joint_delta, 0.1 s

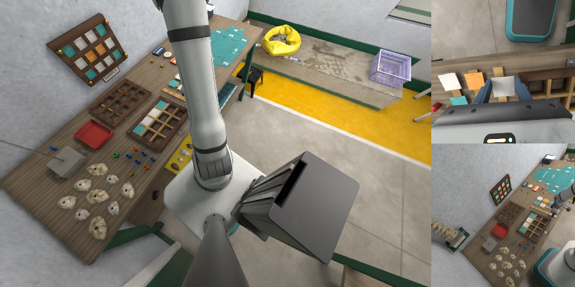R joints 36 22 128 -1 30 -43, 384 -236 878, -1 -1 -100, -13 99 0, 49. Torso joints 477. Base. Camera -38 103 1486, 26 -32 -91, -77 -63 0

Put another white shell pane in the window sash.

R420467514474537596494 B500500500
